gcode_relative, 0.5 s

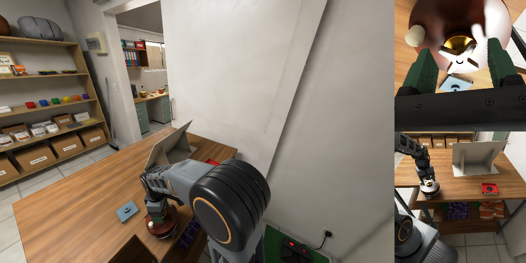R 414 116 957, -1 -1 -100, -88 47 0, 64. Base. Camera 46 127 1511, 80 -39 -46, -44 -90 1

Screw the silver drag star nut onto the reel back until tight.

G91 G1 X-2.0 Y-6.3 Z27.2 A-0.2 B-0.4 C-1.0 S64.2
